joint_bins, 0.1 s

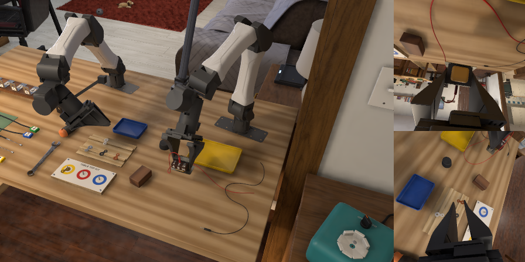R joints 19 36 68 73 51 61, 409 -32 136, -16 62 -77, 68 64 36, 21. L joints 13 -9 126 25 104 14, 399 253 93, 64 10 -76, -11 99 4, 51. Camera 1044 658 859, -67 -37 -65, -50 87 2

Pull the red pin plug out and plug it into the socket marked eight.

128 128 128 128 128 128 70 125 130 129 125 135 137 139
